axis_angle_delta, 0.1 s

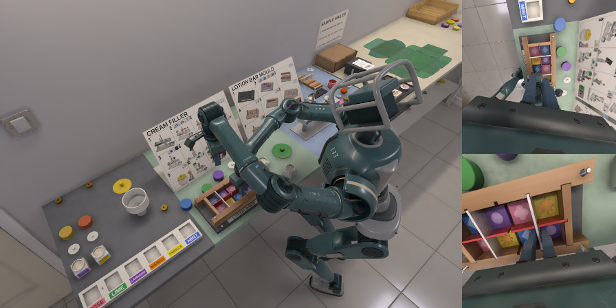R 434 169 57, 0 -1 -100, -50 -87 0, 13. L 500 250 309, -1 0 -100, 65 -76 0, 13. Base. Camera 174 832 1056, 29 -62 -73, -93 -37 -5

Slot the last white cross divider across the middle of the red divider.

right position: 0.0 0.0 0.0
left position: 0.0 0.0 0.0
